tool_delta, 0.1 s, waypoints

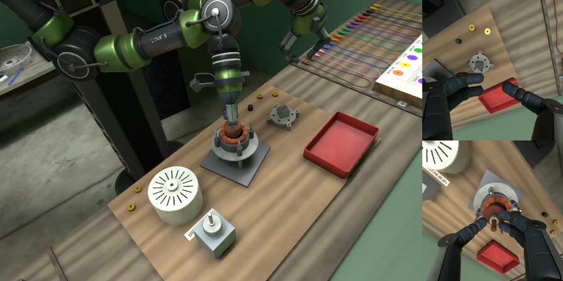R -2 469 472, 0 100 0, -6 0 100, 19, tips 0 -18 145, 12 18 147, -12 18 146. L 212 444 667, 0 100 0, 98 0 20, 28, tips 0 23 130, 12 -22 131, -12 -22 131. Base. Camera 658, -9 75 65, 99 11 0

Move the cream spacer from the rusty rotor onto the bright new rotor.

R500500500499500500495t500504500i500495500m500496500 L500499500500500500499t500500500i500501500m500501500 B500500500
